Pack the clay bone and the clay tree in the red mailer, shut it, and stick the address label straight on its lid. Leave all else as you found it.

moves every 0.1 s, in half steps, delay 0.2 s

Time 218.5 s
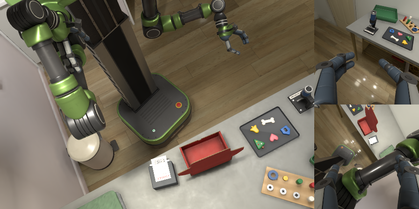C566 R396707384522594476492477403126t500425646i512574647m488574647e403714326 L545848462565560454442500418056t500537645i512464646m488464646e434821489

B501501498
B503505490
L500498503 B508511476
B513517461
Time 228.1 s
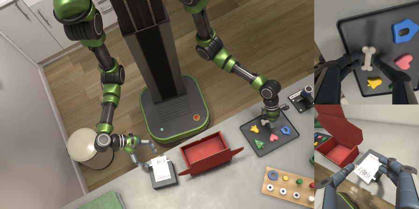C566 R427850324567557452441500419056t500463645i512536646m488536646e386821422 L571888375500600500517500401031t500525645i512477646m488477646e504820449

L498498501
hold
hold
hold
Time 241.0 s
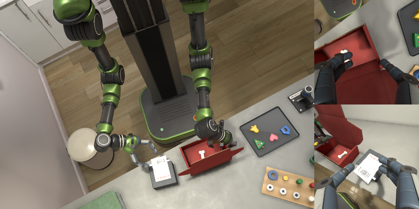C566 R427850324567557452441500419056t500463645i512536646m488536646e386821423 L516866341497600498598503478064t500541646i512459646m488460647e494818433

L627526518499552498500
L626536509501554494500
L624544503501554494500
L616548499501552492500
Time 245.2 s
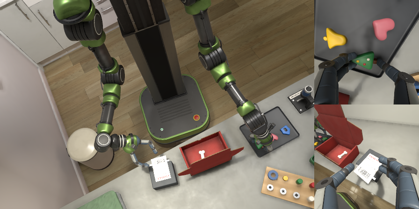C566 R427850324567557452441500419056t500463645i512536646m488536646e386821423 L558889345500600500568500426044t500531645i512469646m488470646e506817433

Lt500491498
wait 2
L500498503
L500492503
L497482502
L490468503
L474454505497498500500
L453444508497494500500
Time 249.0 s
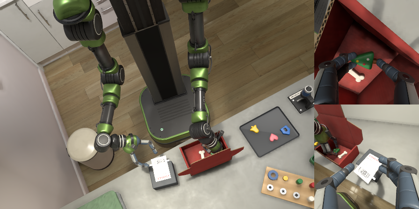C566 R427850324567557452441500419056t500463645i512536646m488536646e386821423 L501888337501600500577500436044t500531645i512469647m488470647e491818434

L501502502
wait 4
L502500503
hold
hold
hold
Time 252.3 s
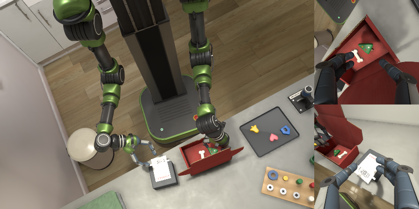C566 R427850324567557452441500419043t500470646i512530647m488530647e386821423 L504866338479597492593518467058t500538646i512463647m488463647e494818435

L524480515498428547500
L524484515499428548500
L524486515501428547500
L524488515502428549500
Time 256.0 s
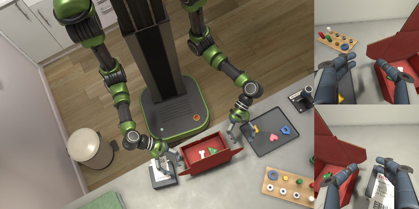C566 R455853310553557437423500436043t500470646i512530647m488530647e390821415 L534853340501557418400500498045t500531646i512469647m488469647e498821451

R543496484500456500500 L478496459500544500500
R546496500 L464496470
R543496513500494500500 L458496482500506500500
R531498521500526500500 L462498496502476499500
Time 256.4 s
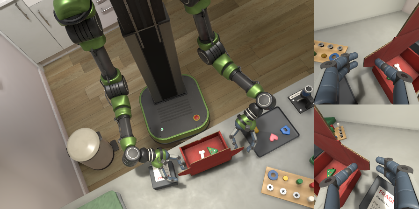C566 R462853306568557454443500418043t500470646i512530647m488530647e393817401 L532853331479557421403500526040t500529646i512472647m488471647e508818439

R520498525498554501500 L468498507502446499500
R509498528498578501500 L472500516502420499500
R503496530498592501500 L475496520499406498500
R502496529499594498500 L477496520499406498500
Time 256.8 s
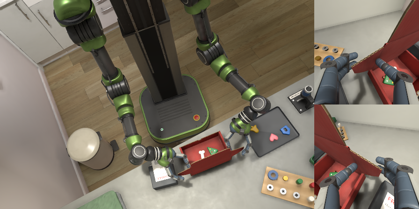C566 R467853308558558443431499428043t500470646i512530647m488530647e393820412 L526853330493558419400500509041t500530646i512472647m488471647e499821448

R505496526497588500500m500498499 L479496516497412500500
R507494520496572498500 L483494511496428498500m500502499
R508492514496548498500 L486494505494452499500
R504494505498518497500t500501500m500498499 L495494504497484500500m500503499
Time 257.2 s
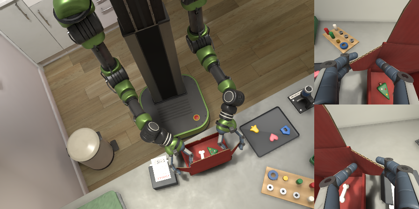C566 R466853312521559422404498473043t500469646i512530647m488530647e390821423 L523853333535559427409501458043t500530646i512471647m488469647e491822463

R496498498500480497500 L506498501498520501500t500500499
R490500490502452499500 L512498499500548500500
R486498485500428497500m500498500 L518498497498572501500
R483494485500410497500 L522496499498590501500t500501500
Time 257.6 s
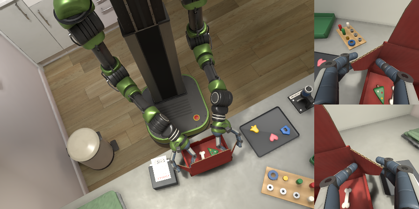C566 R467853312516558420402499479042t500470646i512530647m488529646e390821423 L523853333540558429412501452042t500530645i512472647m488471646e491822463

R477492487499402496500m500498500 L526494505497596502500
R474488492499406496500m500499500 L528492514498594501500m500501500
R473490498499422496500m500501500 L525490519498578501500m500499501
R475492504500442497500 L517490519501558502500
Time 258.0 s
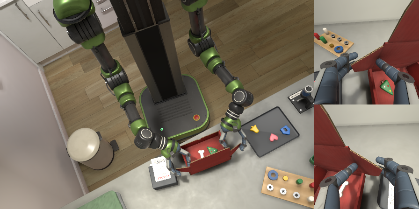C566 R465853310553558438425499434041t500470646i512529647m488528646e392820412 L526853332500558418400501500041t500530645i512472647m488472646e499821449

R482494506500464500500 L509494515501536502500m500499500
hold
Lt500500501
hold
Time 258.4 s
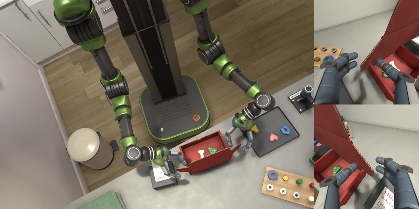C566 R462852311571557459450500414042t500470646i512530647m488529646e392818403 L528852335473557422405500532042t500531645i512471647m488471647e507819441

hold
hold
hold
R498498501
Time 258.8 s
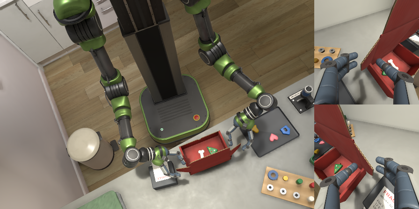C566 R461852311571557460451500413042t500470646i512530647m488529646e392818402 L528852335472557423406500534042t500531646i512471647m488471646e507819440

L497498502
hold
hold
L498498501
hold
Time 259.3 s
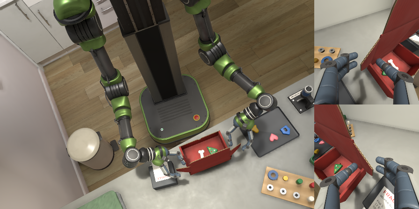C566 R461852311571557459451500413042t500470646i512530647m488529646e392818402 L528852335472557423406500534042t500531646i512471647m488471646e507819440

hold
Rt500505500i500494500m500496500 L498498501t500494500i500505500m500505500
hold
R497500502t500505500i500494500m500496500 Lt500494499i500505500m500505500
R495500504t500505500i500494500m500496500 L498498501500502500500t500494500i500505500m500505500
R495500504500502500500t500505500i500494500m500496500 Lt500494500i500505500m500505500
R495498504t500505500i500494500m500496501 L497498500t500495500i500505500m500505500
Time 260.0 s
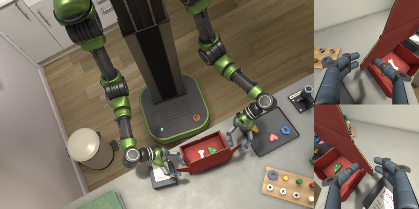C566 R461852311571557459451500413031t500475646i512523647m488525646e392818402 L528852335472557423406500534031t500524646i512476647m488476646e507819440

Rt500505500i500494500m500496501 Lt500494500i500505500m500505500
Rt500505500i500494500m500495500 Lt500494500i500505500m500505500
Rt500505500i500494500m500494500 Lt500495500i500505500m500505500
Rt500505500i500494500m500494500 Lt500494500i500505500m500505500
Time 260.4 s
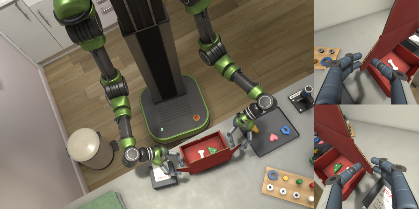C566 R461852311571557459450500413019t500482646i512516647m488520647e392818403 L528852335472557423406500535018t500517646i512482647m488482646e507818440

Rt500505500i500494500m500494500 Lt500494500i500505500m500505500
R500498503500502500500t500505500i500494500m500494500 Lt500494500i500505500m500505500
R499498506500508500500t500505500i500494499m500494499 L495500506500494500500t500499500i500505500m500501500
R500500513500514500500t500501499i500498499m500498499 L492500509500488500500i500505500m500500499
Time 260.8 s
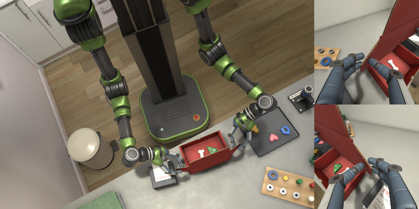C566 R461852311571557459450500413007t500488646i512510647m488514647e392818403 L528852335471557423406500535007t500511646i512488647m488486647e507818440

R502500519500522500500t500507496i500495497m500493497 L485500514500478500500i500506500m500500499
R505500526500526500500t500514493i500490495m500487494 L479498516499472498500t500494497i500503498m500506498
R508498530499530498500t500518491i500487494m500484493 L476498518499468498500t500487494i500507496m500512496
R508496530499532498500t500516492i500488494 L473498518500468500500t500481491i500511494m500517494
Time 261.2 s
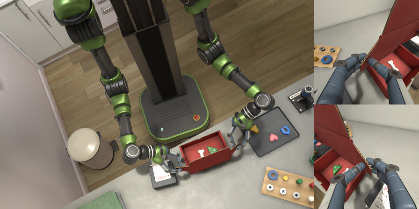C566 R461852313567558453442500418001t500490645i512505646m488512647e391820410 L527852336478558421404500527004t500511646i512494647m488485647e502820445

R509496528499532498500i500487494 L473496514498470501500t500482491i500513493m500517493
R514498527500530500500t500514493 L471496512498470501500t500484492
R518500527500526500500 L470498508500474500500i500514493
R521500524500524500500 L469500506500476500500m500515494
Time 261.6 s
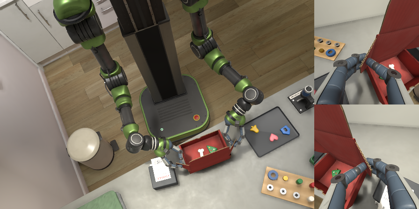C566 R462852317557557441428500430000t500492644i512505646m488511646e389821420 L523852338493558419400500509000t500506644i512493646m488488646e495822455

R521498521499522498500 L470500503500478500500
R523498520499520498500i500486493m500489496 L468498502498480501500
R523498517499516498500 L470498498497484500500i500516492m500511495
R525500516499512498500i500484492m500492496 L470498498497488500500
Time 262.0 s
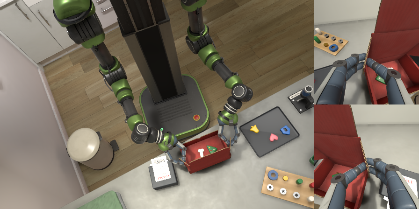C566 R465852320548557433419500441000t500492644i512506646m488508645e387822426 L519852339505558419400500494000t500506644i512492646m488491645e491822462

R521504517496508498500 L473502501494492499500
R514508522495504496500 L476508508493496500500i500518491m500509497
R504514528491498495500i500482491m500494498 L479514516489502499500
R496520531487496493500 L483520523486504498500
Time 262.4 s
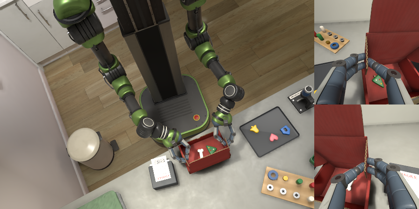C566 R468852323543556429415500448000t500492644i512508646m488506644e386822429 L515852339512556418401500486000t500506644i512491646m488492645e489821466

R493526533485494491500t500515492i500484493m500495498 L485524529483506498500i500517493m500507497
R493530533485494491500 L485528529482506496500i500516494
R494534532485494491500 L486534528482504496500
R495536529485496491500 L487536525483504498500
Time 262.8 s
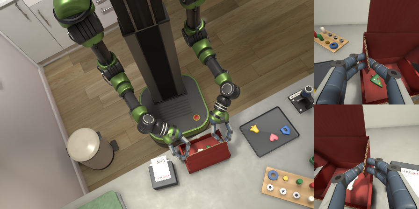C566 R467854327546548425415500448000t500492644i512508645m488506645e383821434 L512854343511549413401500487000t500507645i512491645m488493645e486821472

R495538526485496491500 L488540524483504498500
R495540524484496492500i500483493m500495498 L489542521483504498500
R496542521484498492500 L489544519483502498500i500517493
R497540520484498492500 L491542517483502498500
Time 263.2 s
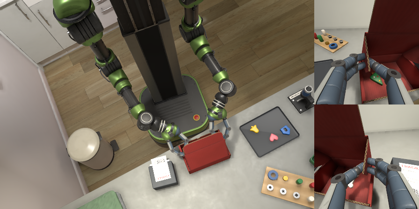C566 R466859332550538422415501447000t500492644i512508645m488506645e380821439 L511859347511538408401500488000t500507645i512490646m488492645e484820476

R498536517487500493500 L491538515484500499500i500519492
R497530512490502493500 L494532512489496499500
R496522508494506495500i500481492 L497524510493492498500
R495514504496510498500 L500516507496490498500
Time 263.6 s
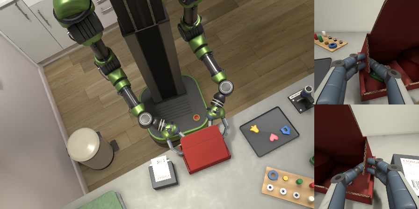C566 R465865335551528419415500447000t500492644i512508645m488507645e379821440 L510865350512528405401500487000t500507645i512491645m488492645e483819477

R496508501498510501500 L502510506499492498500
R497502502498508501500 L501506504500494500500
R498500501
hold
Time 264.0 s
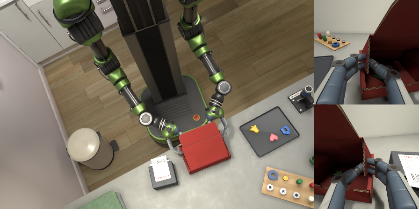C566 R464867335546525415412500452000t500492644i512506645m488507645e378821440 L510867351518525405402500481000t500507645i512492645m488492645e483819479

R500500500501500502500
hold
hold
hold
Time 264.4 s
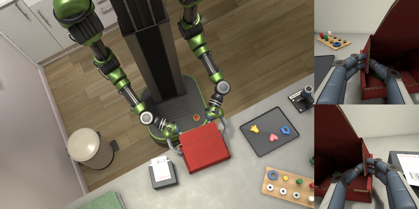C566 R464868335545525414412500453000t500492644i512506645m488507645e378820440 L510867351519525405402500480000t500507645i512492645m488492645e483819479

Rt500508497i500491497m500497499
Rt500501500i500499500m500500501
Rt500499500i500501500m500502500
Rt500498500i500503500m500503500
Rt500497499i500503499m500504499
Rt500492500i500509500m500508500
Rt500483501i500518501m500517501
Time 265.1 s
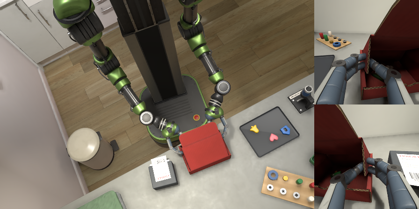C566 R464868335545525415412500453003t500489645i512509646m488509646e378820440 L510867351519525405402500480000t500507645i512492645m488492645e483819479

Rt500482501i500519501m500518501
Ri500514501m500514501
hold
hold
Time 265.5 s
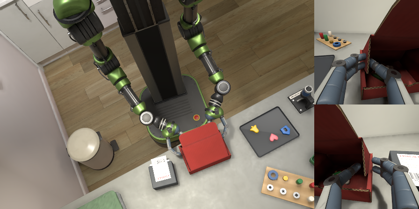C566 R464868335545526415412500453036t500472646i512526646m488526646e378820440 L510867351519525405402500480000t500507645i512492645m488492645e483819479

Rt500499500i500502500
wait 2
R500498503
R496496505500496500500
R491488512500490500500
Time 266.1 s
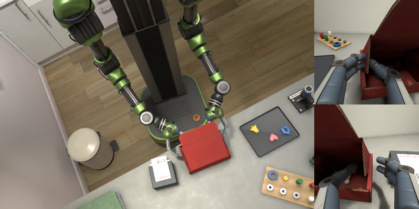C566 R464868335545526415412500453045t500468646i512531647m488530647e378820440 L510867351519525405402500480000t500507645i512492645m488492645e483819479

R486476521500480500500
R481464527498470504500
R476454528498462514500
R475446527497458532500
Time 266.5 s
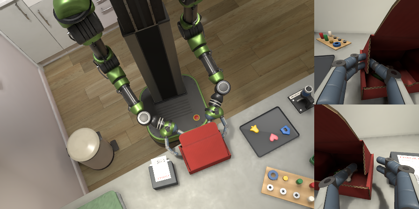C566 R462864338553526419417499445045t500468646i512531647m488530647e378820443 L510867351519525405402500480000t500507645i512492645m488492645e483819479

R475438524495456556500
R478432527489460577500
R479428531479470591500
R486428538469480597500
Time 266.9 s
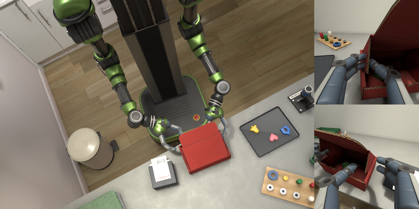C566 R459854343564539434437477426045t500468646i512531647m488530647e379820446 L510867351519525405402500480000t500507645i512492645m488492645e483819479

R499426544455488595500
R515430546440494586500
R534438544425498573500
R549450538417498559500
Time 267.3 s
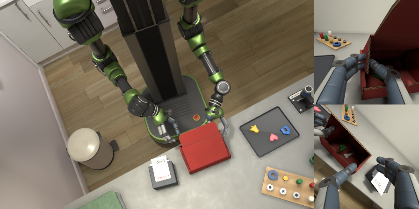C566 R458843350544554428470433432045t500468646i512531647m488530647e374820443 L510867351519525405402500480000t500507645i512492645m488492645e483819479

R560460532413494547500
R559470525418492535500
R549478518435492524500
R533486513455494514500
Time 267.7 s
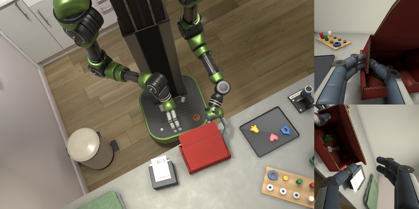C566 R466836355533525409496404472045t500468646i512531647m488530647e370820435 L510867351519525405402500480000t500507645i512492645m488492645e483819479

hold
R505498504
hold
hold
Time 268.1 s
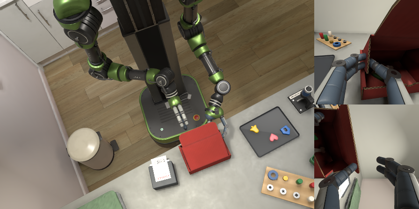C566 R470834357534509406503400491045t500468646i512531647m488530647e370820433 L510867351519525405402500480000t500507645i512492645m488492645e483819479

R502508496t500504500i500496500m500495500
R503516490t500512500i500488500m500488500
R505530481t500512500i500488500m500488500
R510542470t500512500i500488500m500488500
R514554459t500503499i500498499m500497499
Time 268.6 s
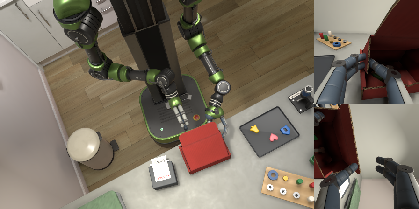C566 R471836355534509406503400492031t500475646i512524647m488523647e371820433 L510867351519525405402500480000t500507645i512492645m488492645e483819479

R516556452498500501500t500510496i500492497m500491497
R515554453494500499500t500502500i500499500m500498500
R516548458488500497500t500509497i500493498m500493498
R510540467475500491500t500513494i500489496m500489496
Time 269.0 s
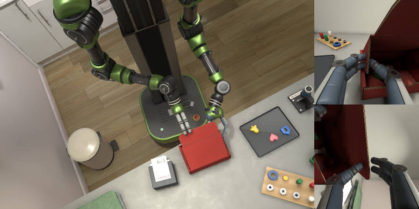C566 R473844348534508406503400492012t500486644i512516645m488514645e376821432 L510867351519525405402500480000t500507645i512492645m488492645e483819479

R507530480465500487500t500498501i500501501m500501501
R501522492451500482500t500499501i500500501m500498500
R500518500441498479500t500502500i500497499m500494498
R499516506436498479500
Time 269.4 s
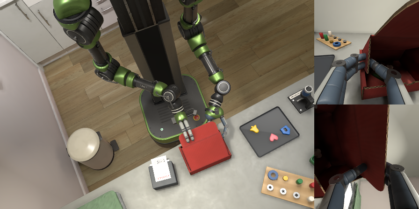C566 R475850343533492406498400508005t500491642i512513645m488512646e379821431 L510868351519525405402500480000t500507645i512492645m488492645e483819479

R500516507435498477500
R502512509440496478500t500504499i500498500m500496499
R502508509450496481500
R500502507474498490500t500503499i500499500
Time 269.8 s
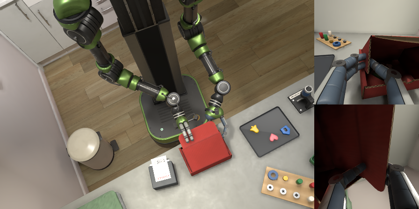C566 R475852343530455416486411543003t500490643i512511644m488510645e387822428 L510868351519525405402500480000t500507645i512492645m488492645e483819479

R501496504503498500500t500503499m500498500
R498490501530500510500t500502500i500500501
R498486501549500518500t500501500i500501500m500499500
R500484503561500521500m500498500 Lt500483490i500516493
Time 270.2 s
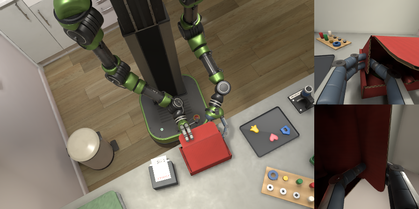C566 R475853343528445421482416552004t500490643i512511645m488511645e388822427 L511868351519525405402500480000t500507645i512492645m488492645e483819479

R505482509567498522500
R511482517567498522500t500500501i500500501m500499500
R519484531557496519500i500501501
R526482543544496514500t500499501
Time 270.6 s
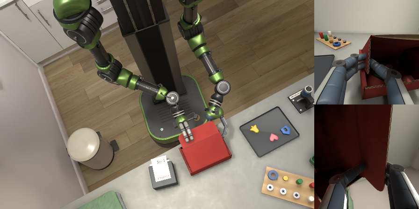C566 R475851343532479408494402520004t500490644i512512645m488511646e379821431 L510868351519525405402500480000t500507645i512492645m488492645e483819479

R529482554527496509500
R530482555515498506500t500498500m500501500
R523486546t500496501i500501501m500503501
R517488532m500503501
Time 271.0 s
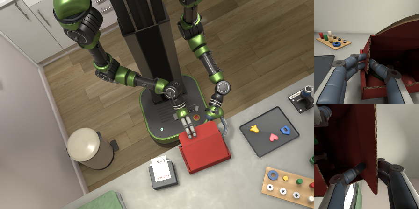C566 R479848350534505406502400496006t500489645i512513646m488511646e379821431 L510868351519525405402500480000t500507644i512492645m488492645e483819479

R509492518
hold
hold
R498500501502500499500
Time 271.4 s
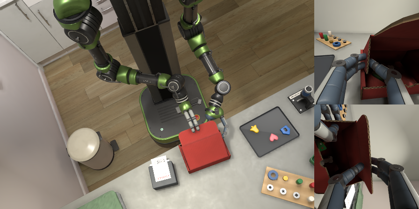C566 R482847356534507406503400494011t500485646i512514647m488513647e380821430 L510868351519525405402500480000t500507644i512492645m488492645e483819479

hold
hold
hold
R501498502 L498498501500500500500t500490495i500510496m500504498
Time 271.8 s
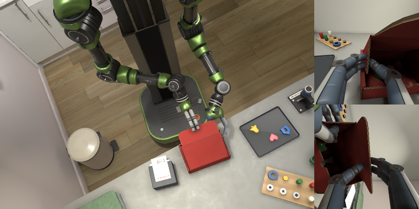C566 R482847356535507406502400493011t500485646i512514647m488514647e380821430 L510868351519525405402500480000t500507644i512492645m488492645e483819479

R501498502497502500500 Lt500498500i500502500m500501500
R504496502496504498500 Lt500501500i500499500m500499500
R505496504494506499500 Lt500502500i500498500m500497500
R505496504494506499500 Lt500503499i500497500m500496500
R504498505 L500498503500502500500t500507500i500494500m500494500
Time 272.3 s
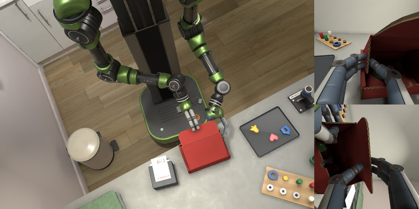C566 R482847356533506406502400494011t500485646i512514647m488514647e381822429 L510867351519525405402500480001t500509645i512491646m488490646e483819479

L500490510500508500500t500516500i500484500m500485500
L499482518499514498500t500523501i500477501m500478501
R498498501499500498500 L499472528498524497500t500524501i500477501m500477501
L502464536497534492500t500516500
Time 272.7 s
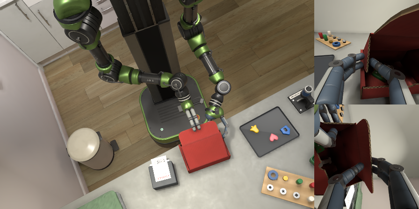C566 R483846356531504405502400496012t500485646i512514647m488514647e382822429 L510867352516525405401500483022t500520645i512481646m488480646e482819479

L512456536493544480500m500492500
Ri500499500 L525452529486550468500
L538452514477558450500
L549452498468562436500
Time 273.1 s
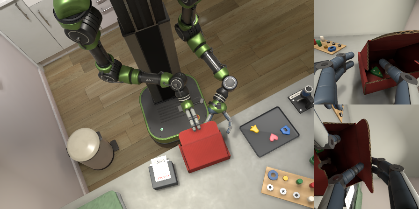C566 R483846356531503405501400497012t500485646i512514647m488514647e382822429 L511861357498522402400507503060t500540645i512462647m488462647e480820474

L551456478464564427500
L549462462461566426500
Ri500499499 L537466446461566426500
L524472433461566426500
